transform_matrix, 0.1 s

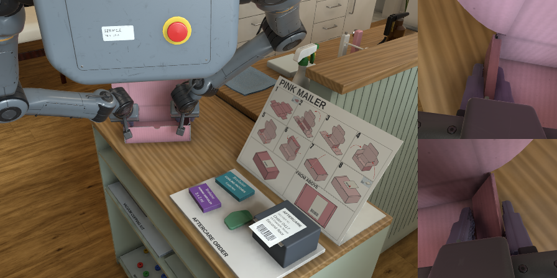R 507 -119 39, 67 -6 -74, -9 -100 0, 38. L 525 83 27, 65 -5 -76, -7 -100 0, 13. Base. Camera -750 -5 801, 82 -13 -56, -15 -99 1
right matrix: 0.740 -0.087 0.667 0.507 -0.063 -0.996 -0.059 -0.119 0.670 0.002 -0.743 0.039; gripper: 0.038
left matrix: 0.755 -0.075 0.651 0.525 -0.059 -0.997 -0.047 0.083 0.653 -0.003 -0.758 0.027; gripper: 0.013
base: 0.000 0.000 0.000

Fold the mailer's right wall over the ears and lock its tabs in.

right matrix: 0.739 -0.097 0.666 0.507 -0.070 -0.995 -0.067 -0.126 0.670 0.003 -0.743 0.036; gripper: 0.029
left matrix: 0.743 -0.084 0.664 0.522 -0.064 -0.996 -0.056 0.082 0.666 -0.001 -0.746 0.019; gripper: 0.004
